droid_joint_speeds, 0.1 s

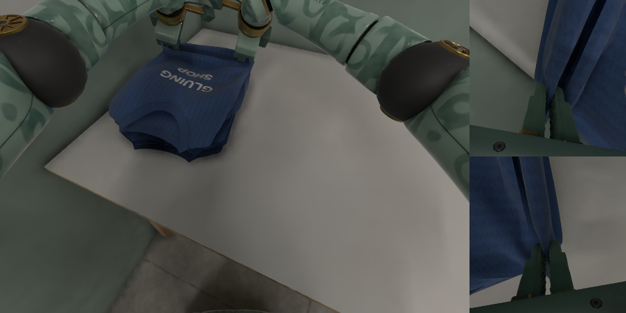R joints 101 3 -77 48 -141 81 123, 758 -21 919, 52 14 -84, 85 -21 49, 7. L joints 106 2 -92 26 91 -79 -48, 807 165 924, 53 17 -83, -84 21 -49, 7. Torso joints 205. Base. Head 0 54. Camera 200 0 1227, 58 0 -81, 0 -100 0

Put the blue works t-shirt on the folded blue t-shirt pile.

[-0.15, -0.13, 0.00, -0.23, -0.09, -0.35, 0.04, 0.96, -0.14, 0.06, -0.02, 0.01, -0.16, 0.42, -0.12, 0.95, 0.000, 0.000, 0.000, 0.00, 0.00, 0.00]
